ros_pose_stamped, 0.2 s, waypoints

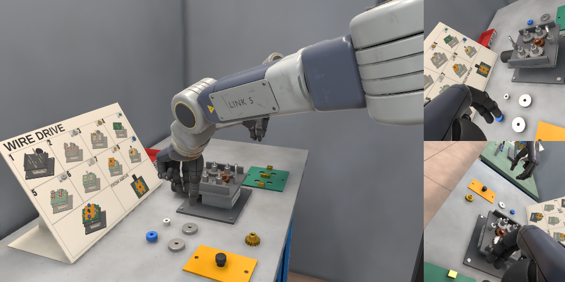R 400 -163 171, 1 2 -100, 19 98 3, 23, tips 15 28 125, 23 66 126, 6 66 126, -10 40 64, -21 39 59. L 451 267 172, 0 0 -100, -71 70 0, 38, tips 15 -20 124, 24 -73 126, 7 -73 125, -10 -40 66, -21 -39 60. Base. Camera 194 794 486, 34 -88 -33, -93 -36 0
right_pose: {position: {x: 0.4001, y: -0.1629, z: 0.1711}, orientation: {x: 0.094, y: 0.996, z: 0.013, w: 0.002}}
right_gripper: {position: 0.0229}
right_thumb: {thumb_x: 0.0151, thumb_y: 0.0278, thumb_z: 0.1246}
right_index: {index_x: 0.0234, index_y: 0.0657, index_z: 0.1258}
right_middle: {middle_x: 0.0061, middle_y: 0.0656, middle_z: 0.1260}
right_ring: {ring_x: -0.0098, ring_y: 0.0396, ring_z: 0.0645}
right_little: {little_x: -0.0213, little_y: 0.0389, little_z: 0.0594}
left_pose: {position: {x: 0.4507, y: 0.2670, z: 0.1721}, orientation: {x: -0.384, y: 0.923, z: -0.001, w: 0.001}}
left_gripper: {position: 0.0382}
left_thumb: {thumb_x: 0.0149, thumb_y: -0.0202, thumb_z: 0.1244}
left_index: {index_x: 0.0241, index_y: -0.0734, index_z: 0.1256}
left_middle: {middle_x: 0.0066, middle_y: -0.0733, middle_z: 0.1255}
left_ring: {ring_x: -0.0101, ring_y: -0.0403, ring_z: 0.0658}
left_little: {little_x: -0.0210, little_y: -0.0392, little_z: 0.0595}
base: {forward: 0.0000, left: 0.0000, turn_left: 0.000}

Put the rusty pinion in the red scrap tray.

right_pose: {position: {x: 0.4139, y: -0.1286, z: 0.1758}, orientation: {x: 0.169, y: 0.985, z: 0.010, w: 0.001}}
right_gripper: {position: 0.0234}
right_thumb: {thumb_x: 0.0153, thumb_y: 0.0279, thumb_z: 0.1246}
right_index: {index_x: 0.0234, index_y: 0.0658, index_z: 0.1258}
right_middle: {middle_x: 0.0060, middle_y: 0.0657, middle_z: 0.1260}
right_ring: {ring_x: -0.0099, ring_y: 0.0397, ring_z: 0.0652}
right_little: {little_x: -0.0210, little_y: 0.0391, little_z: 0.0598}
left_pose: {position: {x: 0.4509, y: 0.2670, z: 0.1721}, orientation: {x: -0.384, y: 0.923, z: -0.001, w: 0.001}}
left_thumb: {thumb_x: 0.0149, thumb_y: -0.0200, thumb_z: 0.1244}
left_ring: {ring_x: -0.0102, ring_y: -0.0403, ring_z: 0.0658}
left_little: {little_x: -0.0214, little_y: -0.0392, little_z: 0.0590}
base: {forward: 0.0001, left: 0.0000, turn_left: 0.000}
